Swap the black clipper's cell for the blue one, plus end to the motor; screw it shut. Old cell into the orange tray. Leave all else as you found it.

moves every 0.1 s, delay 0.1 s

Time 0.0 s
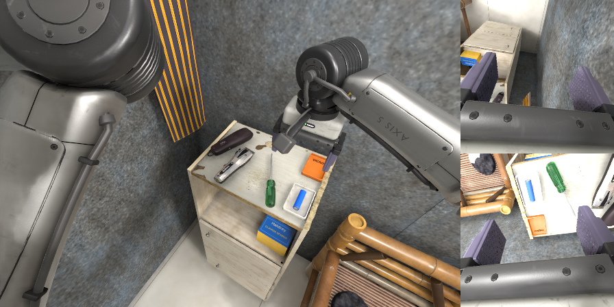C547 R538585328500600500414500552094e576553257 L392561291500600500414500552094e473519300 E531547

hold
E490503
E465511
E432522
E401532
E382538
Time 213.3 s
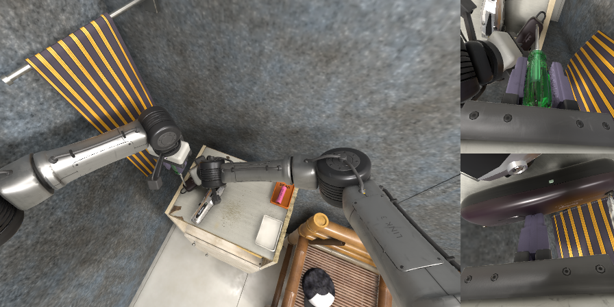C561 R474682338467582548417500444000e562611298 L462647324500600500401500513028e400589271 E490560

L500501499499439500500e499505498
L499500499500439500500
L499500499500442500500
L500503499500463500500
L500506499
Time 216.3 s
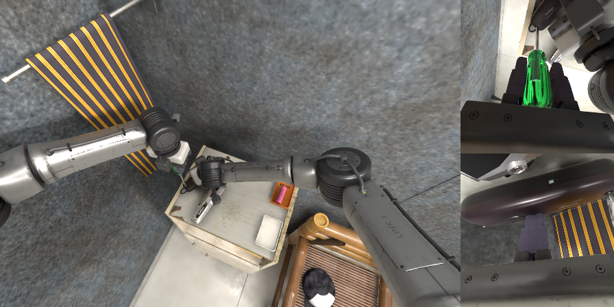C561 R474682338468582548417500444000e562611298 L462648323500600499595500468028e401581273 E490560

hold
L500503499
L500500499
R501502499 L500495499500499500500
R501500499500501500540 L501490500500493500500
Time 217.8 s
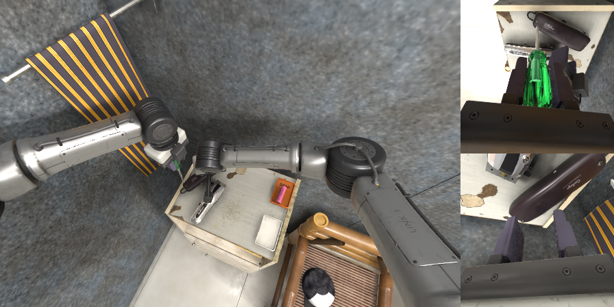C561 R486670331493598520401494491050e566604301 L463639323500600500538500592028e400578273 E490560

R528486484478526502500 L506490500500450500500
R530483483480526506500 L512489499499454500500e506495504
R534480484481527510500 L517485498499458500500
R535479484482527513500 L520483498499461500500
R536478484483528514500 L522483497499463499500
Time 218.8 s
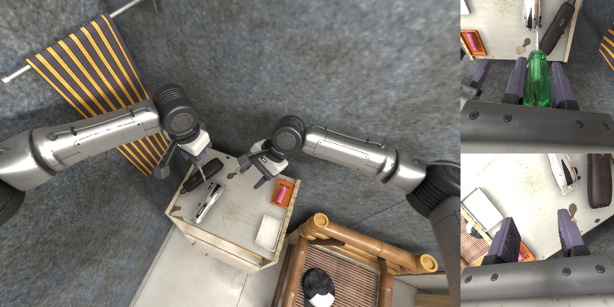C561 R522648313447581476449492585050e617606283 L485631318517598498412516544028e407580277 E490560

R526483490487520510500 L540517485496475478500
R518488493492514507500 L540517486496475478500
R509494497496508504500 L538517486496475478500
R503498499498503502500 L538516486497476478500
L537516487497477479500
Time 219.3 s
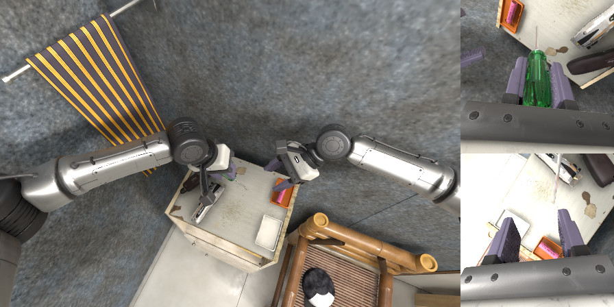C561 R530642310433571479470500595050e628604273 L504639312550586506413550505028e407598273 E490560

L534514488497479481500
L526510490498483485500
R499501500 L517507494499489490500
R496504499 L508503498499494495500
R492508498 L502501500500498498500
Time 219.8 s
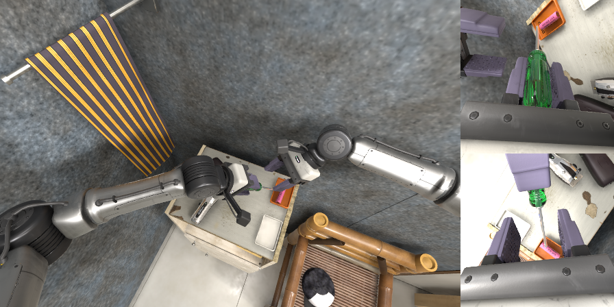C561 R530643310432571479470500595050e628604274 L517645307567571520432570479028e410612268 E490560

R487513496
R484517495
R485517495
R487514496
R491509498
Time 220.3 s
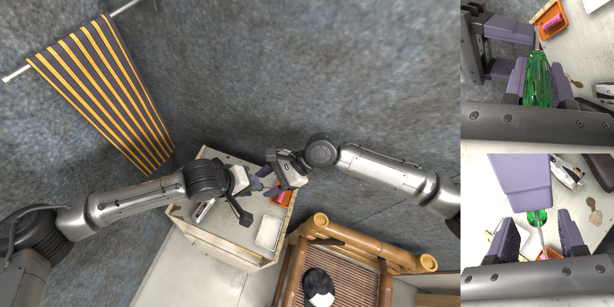C561 R523650308432571479470500595050e623610275 L518645307568571521433571479028e410612268 E490560

R494506498500500500460 L500500500
R498503499500500500460
R499501500500500500460
hold
R500500500
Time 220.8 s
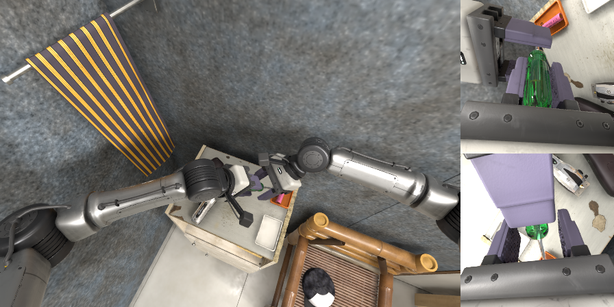C561 R521652307433571479470500595048e622611276 L518645307568571521433571479028e410612268 E490560

R500500500500500500460
R500500500500500500466
hold
hold
hold
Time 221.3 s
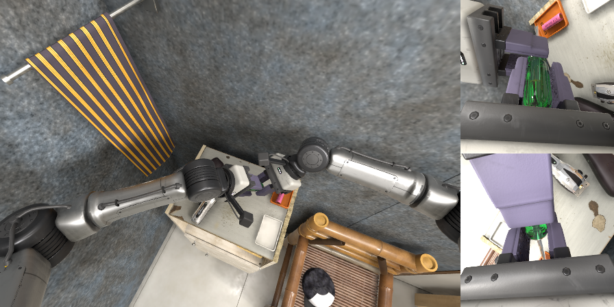C561 R521652308433571479470500595024e622611276 L518645307568571521433571479028e410612268 E490560

L500500500500500500518
hold
hold
hold
hold
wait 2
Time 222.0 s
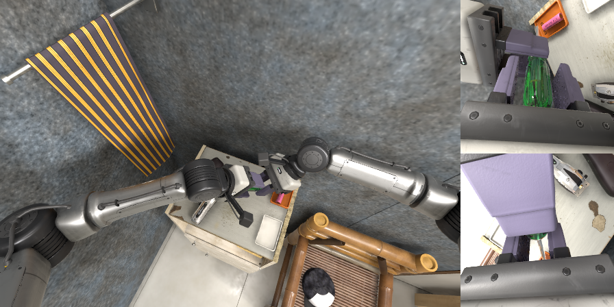C561 R521652307433571479470500595024e622611276 L518645307568571521433571479046e410612268 E490560

hold
L498498499
L493493498e493493500
L486486496e485488498
L478478494
R500501499501499500500 L473474494
R499503498502497499500 L470475497
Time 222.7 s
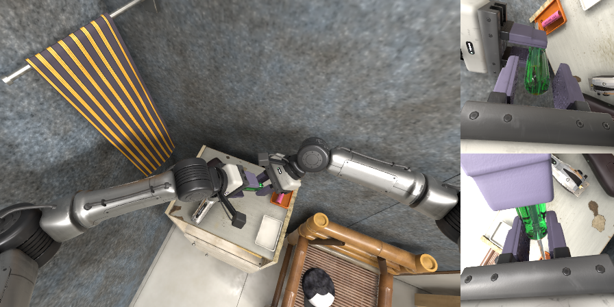C561 R521652308433571479470500595024e622611276 L511638304568571521433571479046e401607265 E490560

R498506497504493497500 L469479502
R496511495507487494500 L468484506
R495516493511481492500 L470488508
R494519491513477491500 L474490508
R495521491514475490500 L481494507
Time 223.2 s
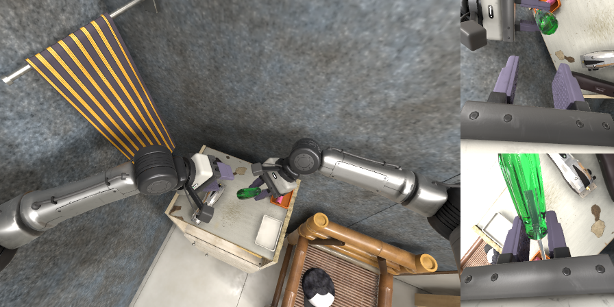C561 R519659304447581474445490583024e616612280 L493628307568571521433571479046e389600260 E490560

R495521491514475489500 L489496505
R494520492514475489500e478500515 L495498502
R494520492514475490500e478499515
R494520493514475490500 Le499496501
R494520492514475490500 L500500500
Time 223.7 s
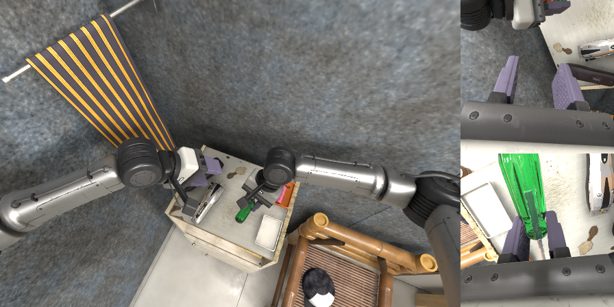C561 R516669300473594478415487550024e605612287 L490627308568571521433571479046e387598259 E490560

R493520493514475490500
R493520493514476490500
R494520494513478491500
R495522495510482492500
R497524497507488494500
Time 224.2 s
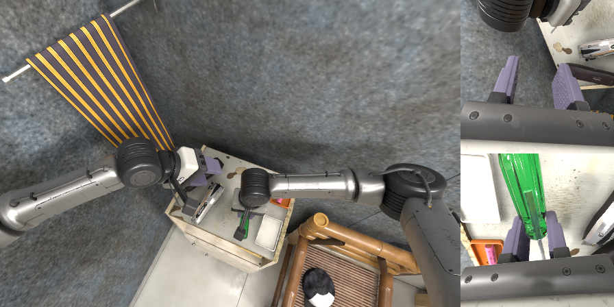C561 R513680297496600496400496507024e593615291 L490627308568571521433571479046e387598259 E490560

R499525498503494497500
R500522499501498499500
R500517500500499500500e496505498
R500511500e498502500
R500506500
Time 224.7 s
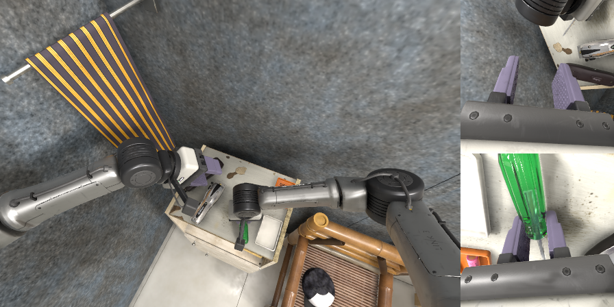C561 R512691296500600500400500498024e589619290 L490627308568571521433571479046e387598259 E490560

hold
hold
R500500500500500500522
R500500500
hold
hold
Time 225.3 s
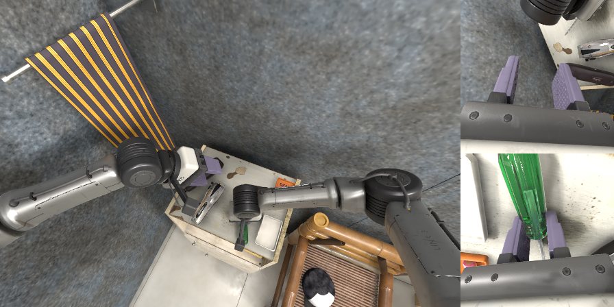C561 R512692296500600500400500498024e589619290 L490627308568571521433571479046e387597259 E490560

hold
hold
hold
hold
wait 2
R500494500
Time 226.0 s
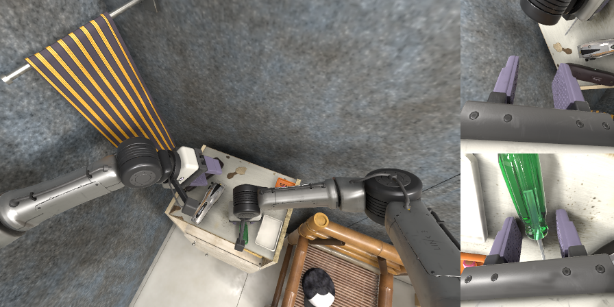C561 R512692296500600500400500498046e589619290 L490627308568571521433571479046e387597259 E490560

R500486500
R500475501
R500467500
R500462500
R500464500e505482508
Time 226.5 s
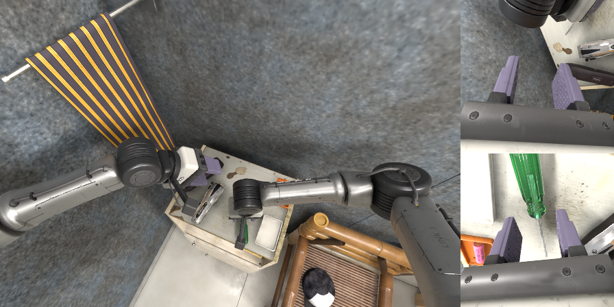C561 R512678296500600500400500498046e592613292 L490627308568571521433571479046e387597259 E490560

R500472500e503484507
R500481500
R500491500
R500497500
hold
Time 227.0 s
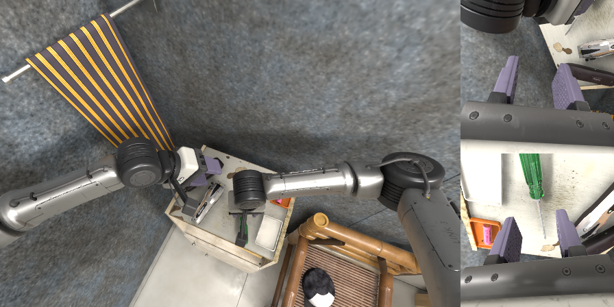C561 R512670296500600500400500498046e592609294 L490627308568571521433571479046e387598259 E490560

hold
hold
hold
hold
hold
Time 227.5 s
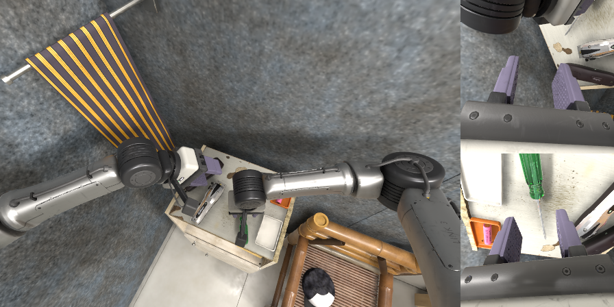C561 R512670296500600500400500498046e592609294 L490627308568571521433571479046e387598259 E490560

hold
hold
hold
hold
hold
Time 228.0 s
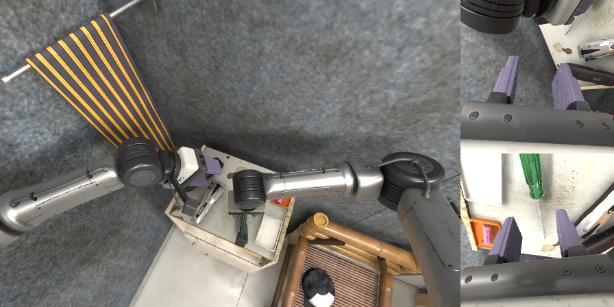C561 R512670296500600500400500498046e592609294 L490627308568571521433571479046e387598259 E490560

done
